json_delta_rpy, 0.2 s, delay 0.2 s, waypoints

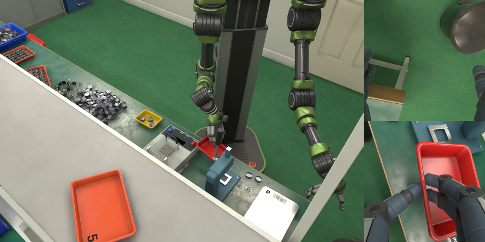R 413 -207 88, 67 5 -74, 45 -82 36, 0, tips 0 -9 144, 12 7 146, -12 6 146. L 716 222 -16, 4 -1 -100, 54 84 1, 126, tips 0 75 145, 12 -74 147, -12 -74 147. Camera 1343 -483 1201, -70 8 -71, 11 99 0

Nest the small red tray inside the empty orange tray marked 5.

{"right": {"position": {"x": -0.4, "y": 0.2, "z": 14.4}, "grip": 0.01, "thumb": {"thumb_x": 0.0, "thumb_y": 8.7, "thumb_z": -4.1}, "index": {"index_x": 0.0, "index_y": -7.2, "index_z": -3.2}, "middle": {"middle_x": 0.0, "middle_y": -7.1, "middle_z": -2.8}}, "left": {"position": {"x": 0.0, "y": -0.2, "z": -0.2}, "rotation": {"roll": 0.0, "pitch": -0.1, "yaw": 0.0}}}
